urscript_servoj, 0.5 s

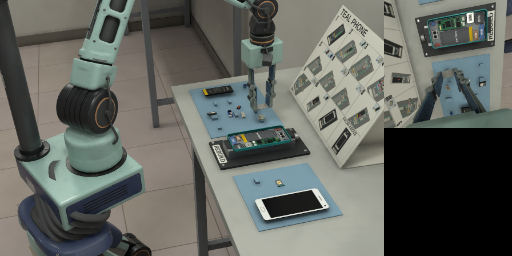R joints -22 29 -41 101 23 57 81, 512 -74 77, 2 1 -100, -95 31 -2, 33. Torso joints 302. Base. Camera -418 -1051 862, 48 69 -54, 80 -60 -5
servoj([-0.3903, 0.5077, -0.7129, 1.7671, 0.4015, 0.9970, 1.4107])
rq_move(194)
set_torso([0.302])
set_base([0.000, 0.000, 0.0000])

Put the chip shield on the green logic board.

servoj([-0.2220, 0.4410, -0.7705, 1.9051, 0.3897, 0.9359, 1.2494])
rq_move(200)
